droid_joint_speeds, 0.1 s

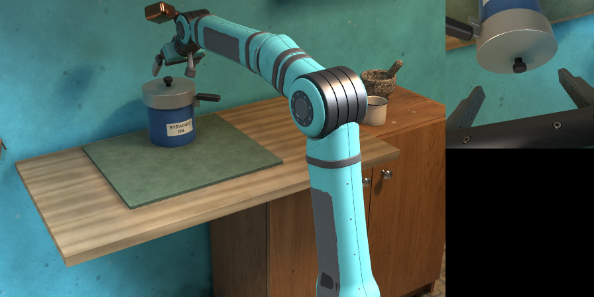R joints -21 6 86 -1 41 1, 832 293 258, 68 25 -69, -35 94 0, 110. Base. Camera -861 366 827, 89 -11 -44, -14 -99 -4

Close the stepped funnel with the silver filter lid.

[0.00, -0.17, 0.02, 0.01, 0.15, -0.01, 0.00, 0.000, 0.000, 0.00]
